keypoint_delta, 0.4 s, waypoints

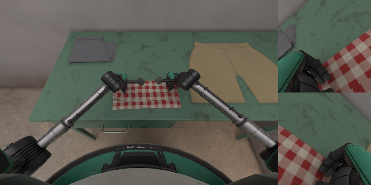R 161 545 366, 0 100 -1, -1 1 100, 15, tips 15 32 125, 21 62 125, 4 62 125, -13 63 122, -28 64 110. L -79 545 355, 1 100 -2, 1 -2 -100, 15, tips 15 -32 125, 21 -62 126, 4 -62 125, -12 -63 122, -28 -65 109. Base. Head 0 56. Camera 1371, 0 86 52, 100 0 0

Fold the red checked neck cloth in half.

R500510500500500505500500496i500500500m500500500r500500500l500500500 L500509499500500505500499496t500499499i500500500m500500500r500500500l500500500 B500500500 E499499
